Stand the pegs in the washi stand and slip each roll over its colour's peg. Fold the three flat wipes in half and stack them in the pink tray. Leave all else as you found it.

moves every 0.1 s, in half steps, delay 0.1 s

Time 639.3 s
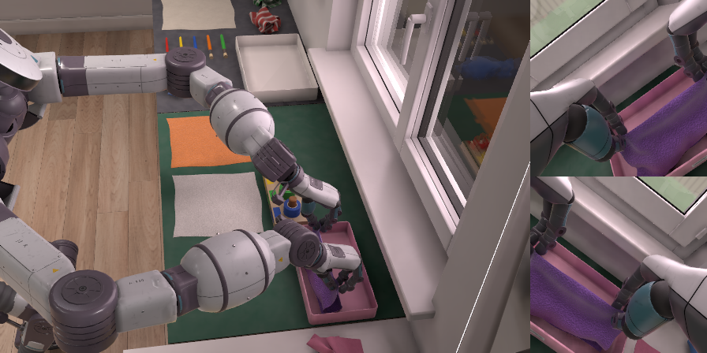C544 R551800469507600502596492527000t521550652i530569654m506569654e426733401 L544799515508600501401508495000t521449652i530431654m506432653e449748611

R516518503501500496500 L515522505499500496500
R514522502501500496500 L514524502e501506496
R516520503 L514524502501500496500
R516520503501500498500 L514520502
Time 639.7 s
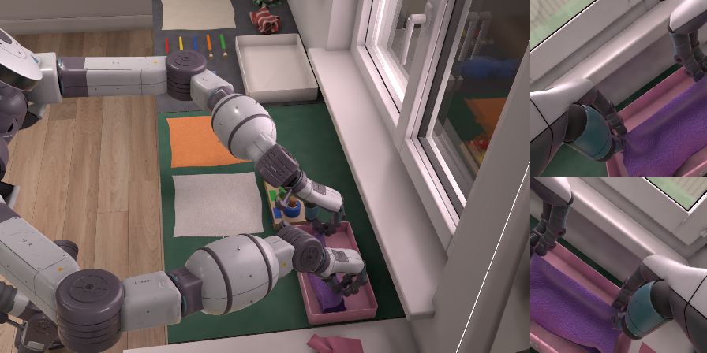C544 R555805470509600503596490527000t521550652i530569654m506569654e428735403 L547803515511599501401511495000t521449652i530431654m506432653e449750610

R514520502501500498500 L515522505
R514522502501500496500 L515522505499500498500
R514520502 L516522503
R514520502 L516522503501500496500
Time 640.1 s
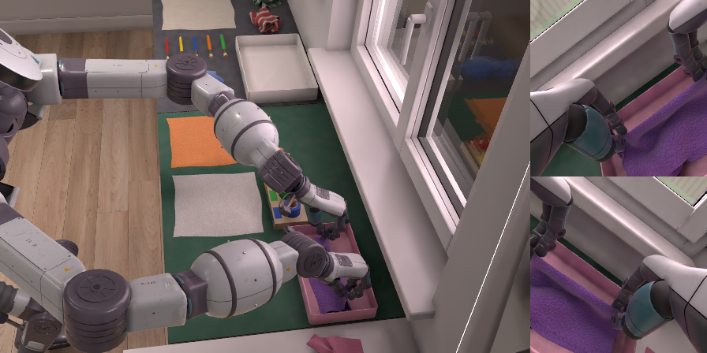C544 R558809470511599504596488527000t521550652i530569654m506569654e430738405 L551808516512599501401512495000t521449652i530431654m506432653e449753609

R516520503501500498500 L514522502
R516520503501500496500 L514522502
R512518502 L514520502499500498500
R510516501e506504508 L510518501
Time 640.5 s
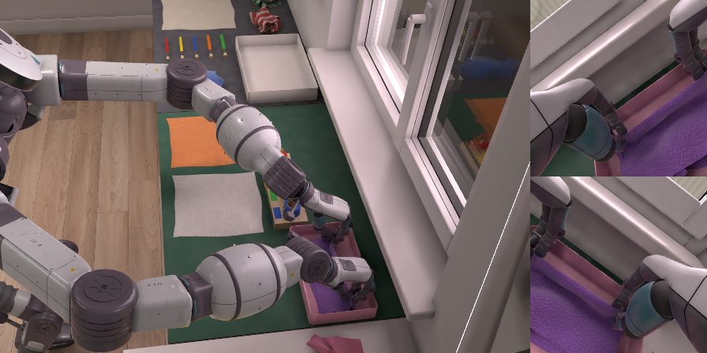C544 R561813471512599504596487527000t521550652i530569654m506569654e432740407 L554813517513599501401513495000t521449652i530431654m506432653e449756607

Re508496509 L506510502501500498500
R502502501
hold
hold
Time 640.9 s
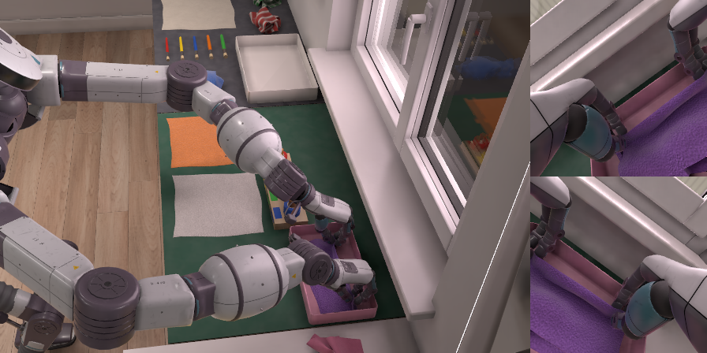C544 R562814471513599504596487526000t521550652i530569654m506569654e433740408 L555814517514599501401514495000t521449652i530431654m506432653e449756607

hold
R502500501501500498500 L502500501501500498500
R504500501502500494500 L502500501499500496500
R506500500500500492500 L504500499500500492500
R506500500501500490500 L506500500501500490500
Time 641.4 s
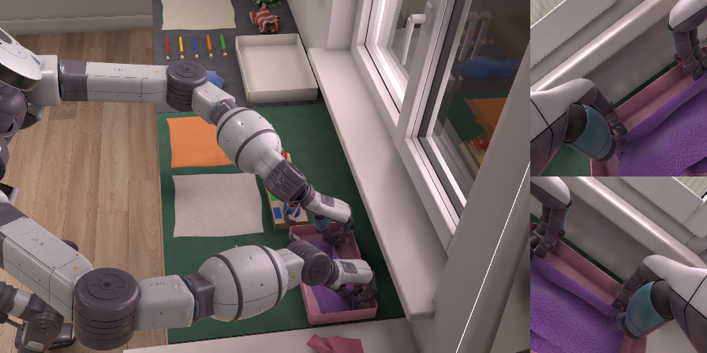C544 R563814471515599505595484526000t521550652i530569654m506569654e432740407 L555814517516599501402516495000t521449652i530431654m506432653e449757607

R506500500504500489500 L504502499499500489500
R506502500504500489500 L504502501499500489500e499500510
R506502500503500490500 L504502501501502490500
R504502499502500492500 L504500501
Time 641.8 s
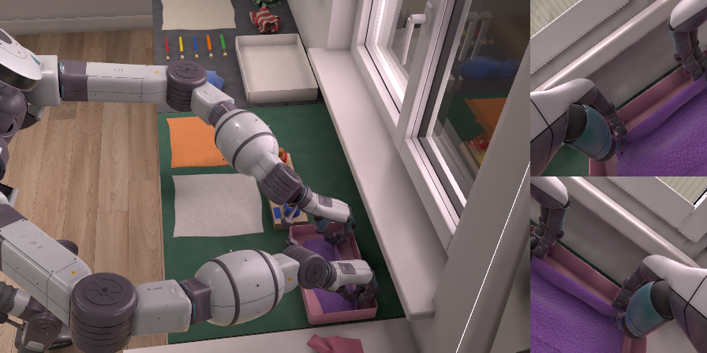C544 R564814471523597506594476526000t521550652i530569654m506569654e431743405 L556814517524597501403524495000t521449652i530431654m506432653e448757609

L502500501499500498500
hold
hold
hold
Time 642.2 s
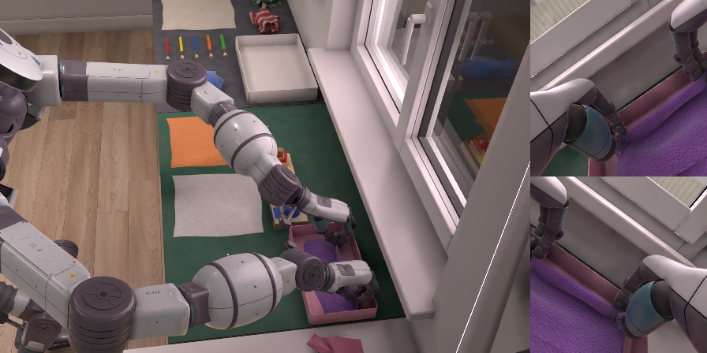C544 R565814471525596507593474526000t521550652i530569654m506569654e431743405 L557814517526597501404526495000t521449652i530431654m506432653e448757609

R500500500t501501500i500499500m500501500 Lt501493498i499506498m500501500
Rt501496501i500503500m500504500 Lt501501499i499500499m500497500
Rt500490501i500507500m500508500 Lt500510501i500493500m500492501
Rt500489501i500508501m500508501 Lt500513501i500491500m500491501
Rm500507501 Li500492501
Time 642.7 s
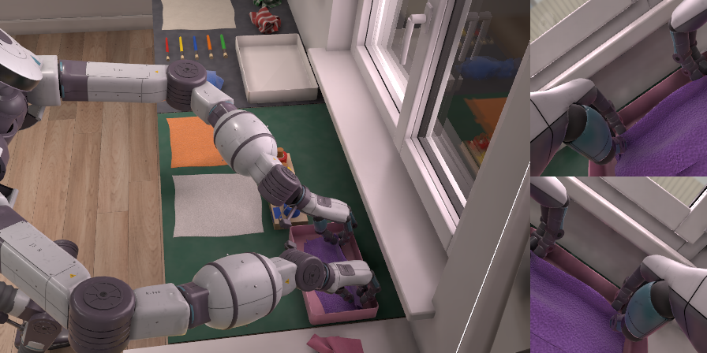C544 R565814471525596507593474526014t521541653i530575654m506576654e430743405 L557814517526597501404526495012t521457653i530425654m506425654e448757609

Lt500505501m500496501
Ri500501500m500503500 Li500499500m500497500
Rt500499500 Lm500499500
Lm500499500
Rm501501500
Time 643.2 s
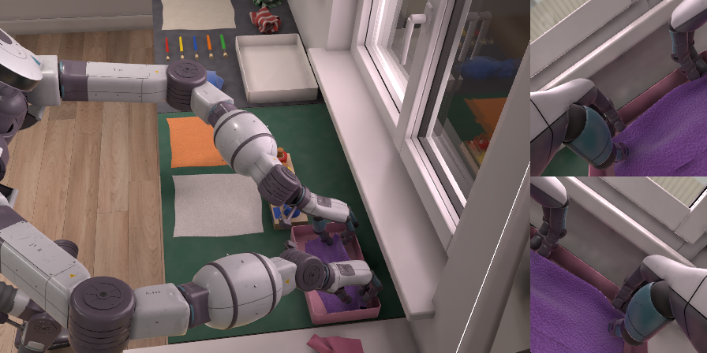C544 R565814471525596507593474526021t521538653i530578655m506580654e430743405 L557814517526597501404526495020t521462654i530422654m506421654e448757609

hold
Rm500500501
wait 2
R502494501m500499500 L502494501m501500500
R504488501 L504488501502500501500
R506484502m500499499 L506484500
R506484502 L504484499
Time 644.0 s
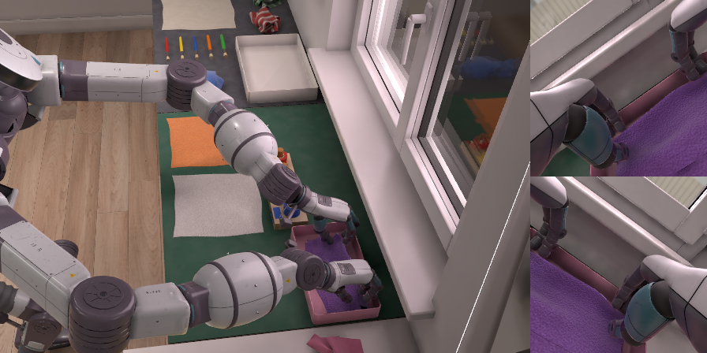C544 R565813471525596507593474526020t521538653i530578655m506579655e431743405 L557812517526597502404526496020t521462654i530422654m506421654e449756609

R504484501 L502484501m499500500
R502484501499500502500 L502484501
R498480499e503480503 L498480499
R494474500499500504500e498478499 L494476498501498502500
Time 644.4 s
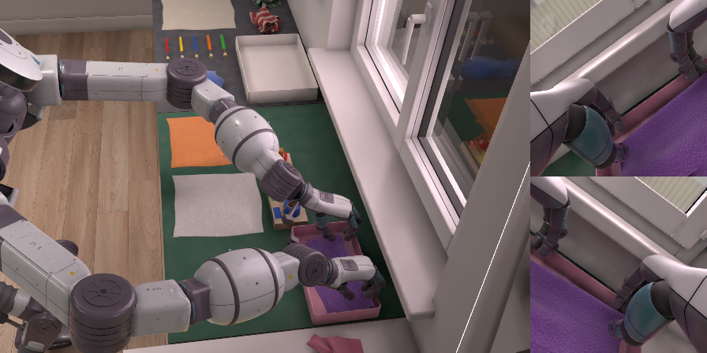C544 R566809471525597507593474526020t521538653i530578655m506578654e431740406 L558809517526597502404526495020t521462654i530422654m506421654e449755609

R490470499498500506500e495480496 L490472499501498504500
R489472496498500506500 L489472496500500506500
R490474497 L490474499
R492478500499500504500 L492476498499500504500
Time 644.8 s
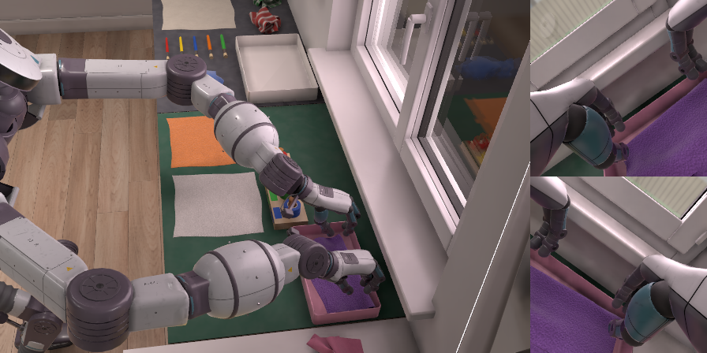C544 R564803471522597506594478526020t521538653i530578655m506578654e430737405 L556803517523597502403523495020t521462654i530422654m506421654e449751609

R494488500 L494488498
L498496499
Le500492500
hold
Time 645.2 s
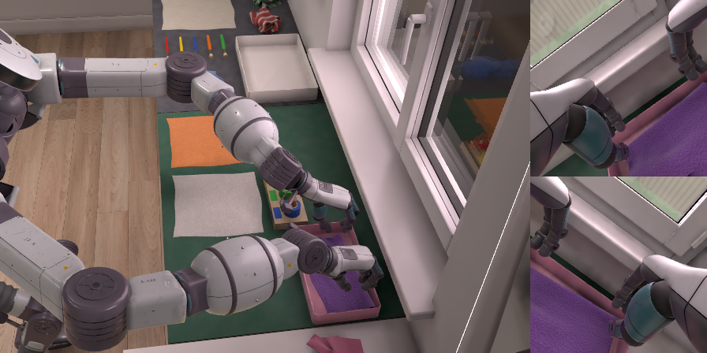C544 R563801471520598505594479526020t521538653i530578655m506578654e430736404 L555801516522598502403522495020t521462654i530422654m506421654e449750609

hold
R492498500499500502500t500498500i500502500m500502500 L491498501t500502500i500499500m500499500
R482494499t500494500i500506500m500505500 L481496500501500502500t500505500i500495500m500495500
R467490498499500502500t500491500i500509500m500508500 L466490502501500504500t500508500i500492500m500492500
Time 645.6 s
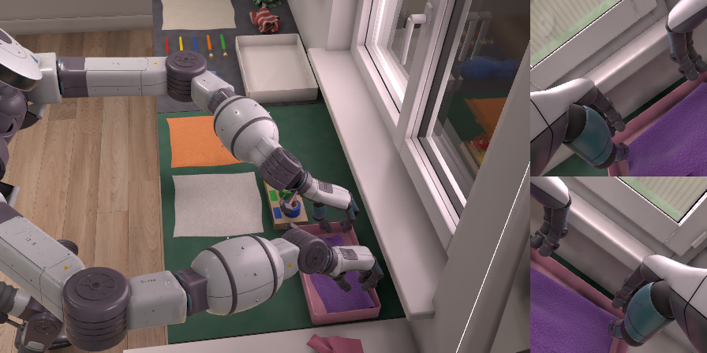C544 R562801471519598505594480526023t521537653i530579655m506579654e429735403 L554801517521598502402521495022t521463654i530421654m506421654e449749610

R455486497499500504500t500491500i500509500m500509500 L454486501498502506500t501509500i500491500m500491500
R444484498498500506500e471482470 L443482501498502506500e495486530
R438482498498500506500e470480468 L439482502500500506500t500503500e493482531
R435482499498500506500e466484469 L435482501500500506500e494484527
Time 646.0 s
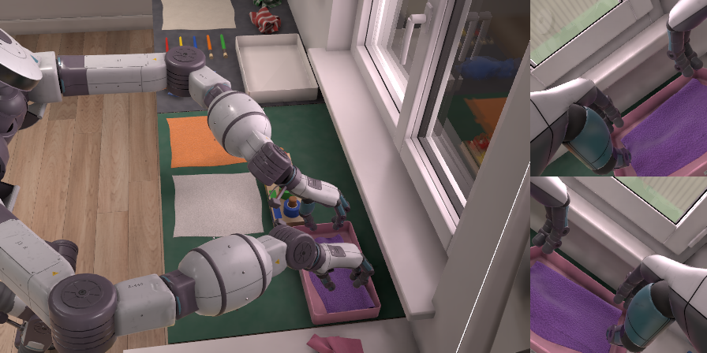C544 R551798470517598504595482526042t521527653i530589655m506589654e422732397 L543798517518598501402518495041t522473654i530411654m506411654e447747617

R436484497500500508500e466488469 L435482501500500508500e495488524
R435484499500500508500e468488469 L437484502500500508500e492488527
R436484503500500508500e468488474 L436484505500500508500
R436484512498500506500 L435486514500500508500
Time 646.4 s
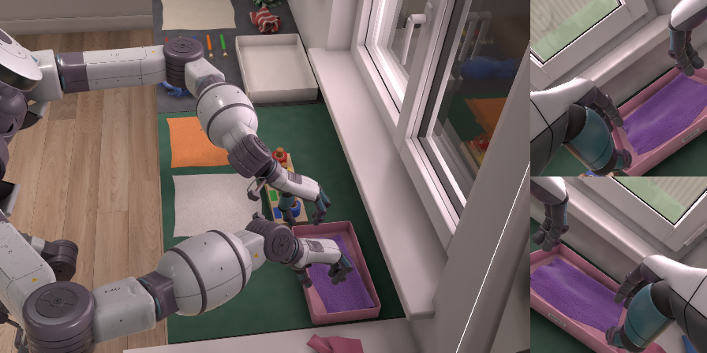C544 R537795470513599503596486526042t521527653i530589655m506589654e415730390 L529794517514599501401514495042t521473654i530411654m506411654e445745623

R435490522498500506500 L436490524
R436498539498500506500 L439496542500500506500
R437502554500502506500 L439502557500502506500e476496564
R438506565e506490506 L438506565500502506500e470496572
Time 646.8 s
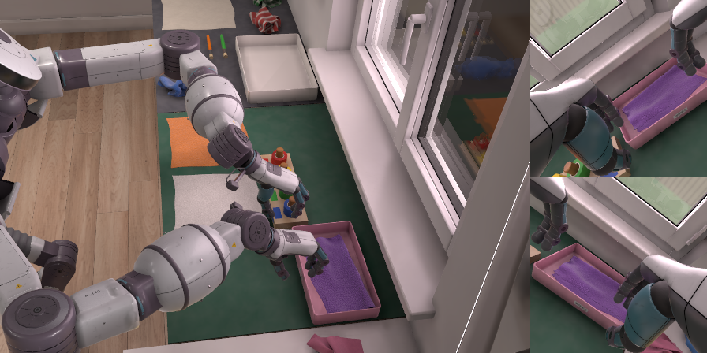C544 R523793476510599502596490526042t521527653i530589655m506589654e411730387 L515793524510599500401510495042t521473654i530411654m506411654e441744634

R440508567499502504500e511486512 L439506569501502504500e466498571
R440504567499500504500e514488515 L441504570501502504500e461498572
R438510567498500506500e518496518 L441508570e456502574
R440508567e521494519 L442506568500502506500e456502570
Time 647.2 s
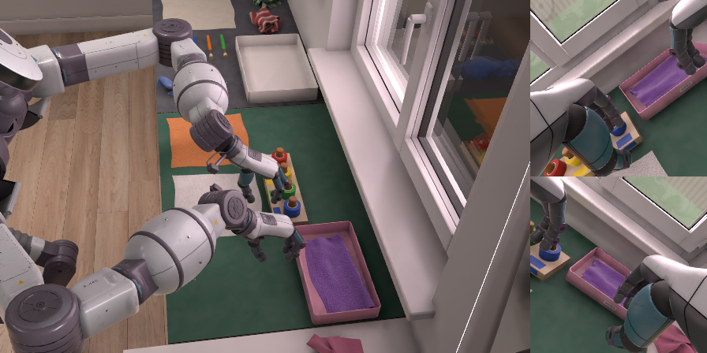C544 R510794490508600502597492525042t521527653i530589655m506589654e414728390 L502794538508600500400508497042t521473654i530411654m506411654e433745650

R440508567499502504500e520494523 L441506570e451502571
R440508565499502504500e526494525 L441508570501500504500e450502568
R440506567499500504500e529492528 L441506570501500504500e446500567
R440510565501500504500e530494530 L442512568501502504500e443502564
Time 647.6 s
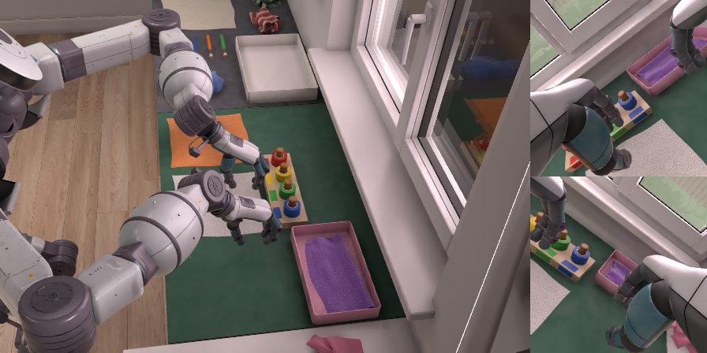C544 R497796504506600501597494524042t521527653i530589655m506589654e419726395 L489795553506600500400506498042t521473654i530411654m506411654e422745665

R445512563501502504500e533494535 L447512565501502504500
R453518557499502504500 L455518559
R461522551499500504500 L463522553501500504500
R466526548 L470526549
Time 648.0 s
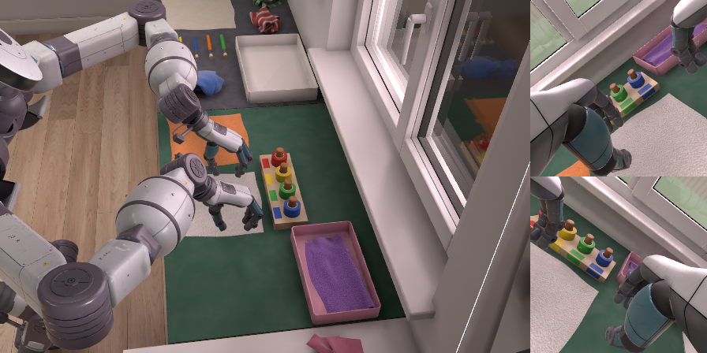C544 R485799517504600501597496523042t521527653i530589655m506589654e426726402 L478799566504600500400504499042t521473654i530411654m506411654e409747677

R469528545499500502500 L471528548e450506539
R473530542 L474530544501502502500e453504536
R476530537499500502500 L478530539
R482530526 L483530528
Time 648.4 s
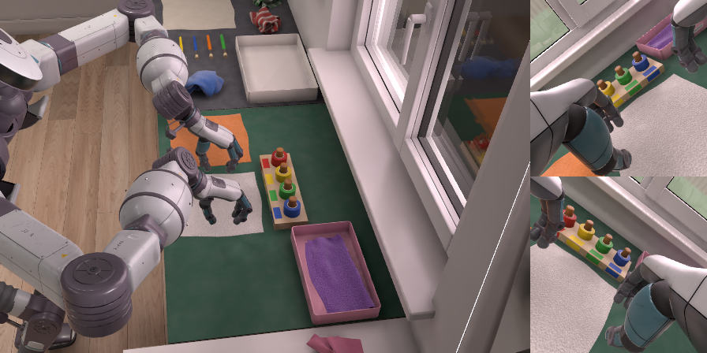C544 R479805527503600500597497523042t521527653i530589655m506589654e433729409 L472805576503600501400503500042t521473654i530411654m506411654e399749685

R491526514e512508514 L491526516499500502500
R496526505e506508506 L496526507
R498526501e505512506 L499526502
R499526502e504514501 L500524500
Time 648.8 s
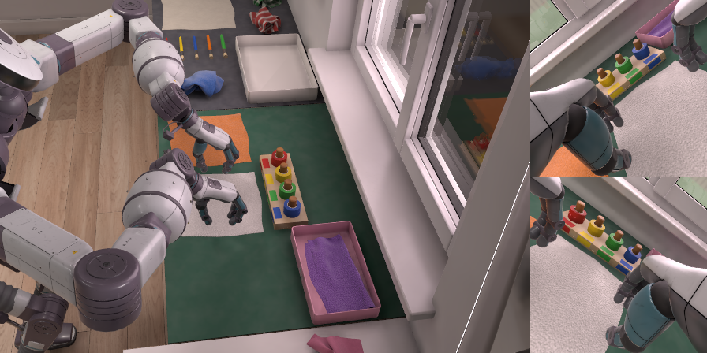C544 R477811529502600500597498523042t521527653i530589655m506589654e435731411 L470811579502600500400502500042t521473654i530411654m506411654e397751687

R500524500e503512503 L500522500
L500514500
R500502500
hold
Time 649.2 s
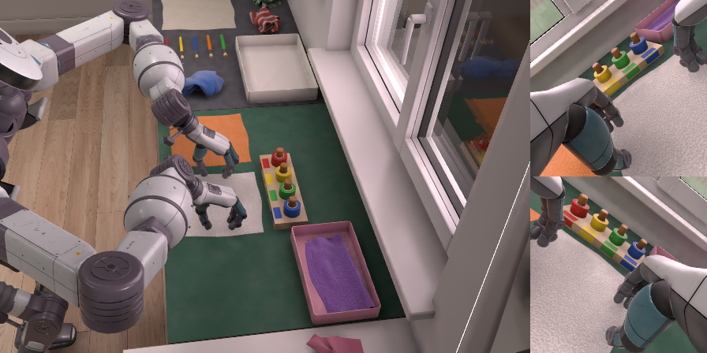C544 R477815530502600500597498523042t521527653i530589655m506589654e435733412 L470814579502600500400502499042t521473654i530411654m506411654e397752687

R500500500
hold
R500502500 L500504500
R500506500 L500506500
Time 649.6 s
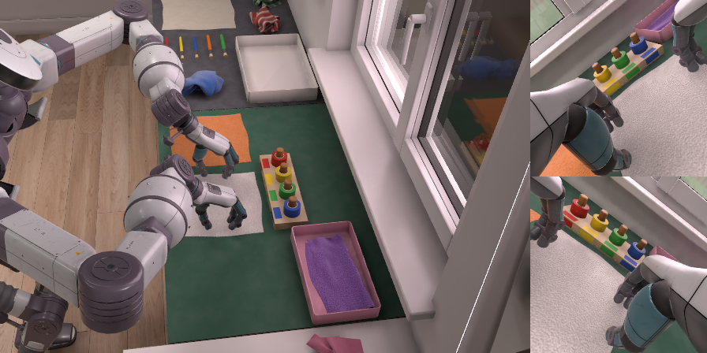C544 R477815530502600500597498523042t521527653i530589655m506589654e435733412 L470814579502600500400502500042t521473654i530411654m506411654e397753686

R500508500 L500508500
R498506499 L500508500
R498506501 L499508502
R498506501 L499508502
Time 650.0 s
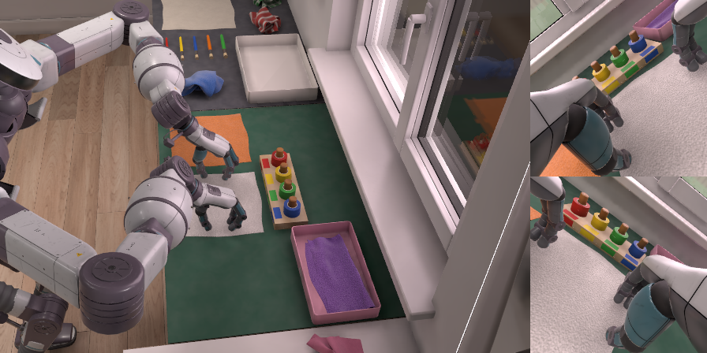C544 R476816530502600500597498523042t521527653i530589655m506589654e435734412 L470816579502600500400502500042t521473654i530411654m506411654e396753686

R500508500 L500508500
R500508500 L500508500
R500506500 L500508500498498499500
R498504499499500502500 L500508500
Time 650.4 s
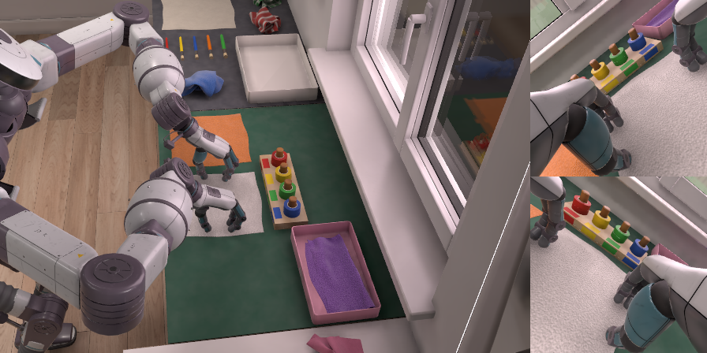C544 R476818530502600500597498523042t521527653i530589655m506589654e436735412 L470818579502600500400502499042t521473654i530411654m506411654e396754687

L500504500500500500500
R500502500
hold
hold
R500502500501500498500
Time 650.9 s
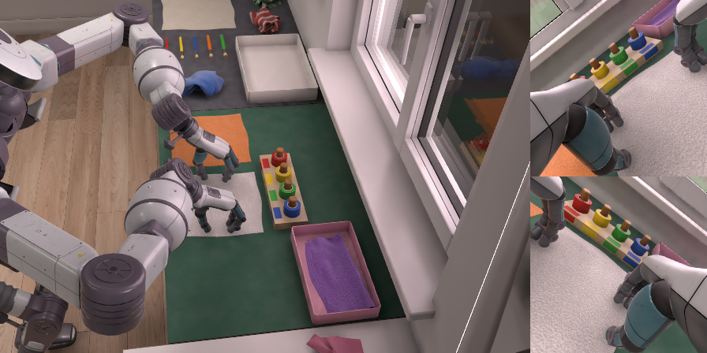C544 R476818530501600500597499523042t521527653i530589655m506589654e436735412 L470818579502600500400502499042t521473653i530411654m506411654e396755686

hold
Lt501501499
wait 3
Rt500501501i500498500m500499501 Lt500500501i500501500m500502500
Rt500505500i500495500m500496500 Lt500497501i500504500m500505500
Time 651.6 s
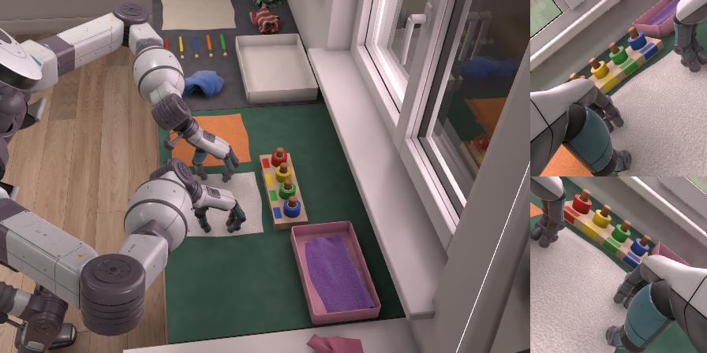C544 R476818530501600500597499523042t521527653i530589655m506589654e436735412 L470818579502600500400502499042t521474653i530411654m506411654e396755686

Rm500495500 L500502500t500496501
R502504501m500499499 Lt500495500i500503500
Rt501508499i500496499m500499500
Rt500501500i500499500m500499500 Lt500499500
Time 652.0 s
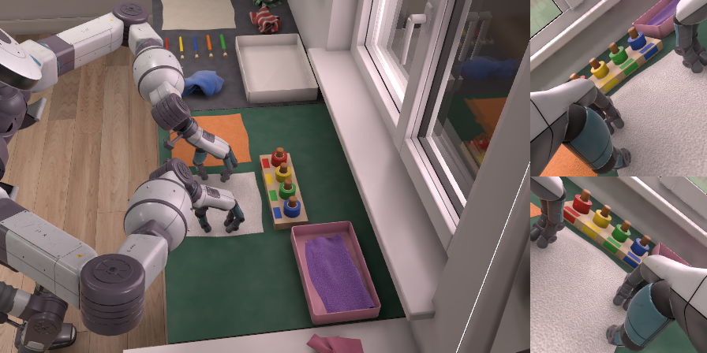C544 R476818530501600500597499523035t521530653i530584655m506586654e436735412 L469818579502600500400502499034t521470653i530415654m506416654e396755686

Rt501503499i500498499m500499500 Lt500497500
Rt500501500i500501500m500499500 Lt501494499i500503500m500502500
Lt500498500i500501500m501500500
Rt500502500 Lt500499500m500499500
Li500499500m500499500
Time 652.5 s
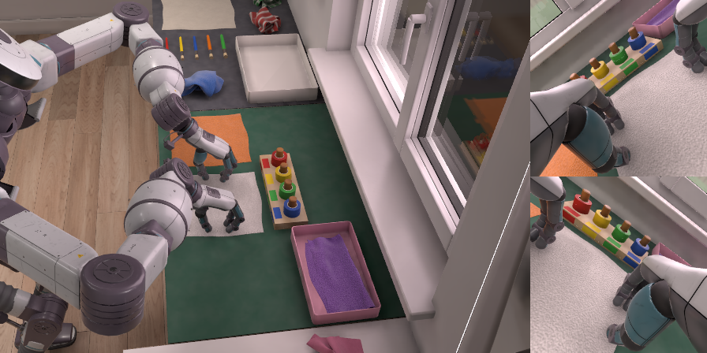C544 R476818530501600500597499523034t521530653i530583654m506584654e436735412 L469818579502600500400502499032t521468653i530416654m506416654e396755686

Rt501503500
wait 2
R504504501 L502502501
R506504502t501503499 L504502499
R506504500t501504499 L506502500499500502500
R506504500500502500500 L508504500t500499499
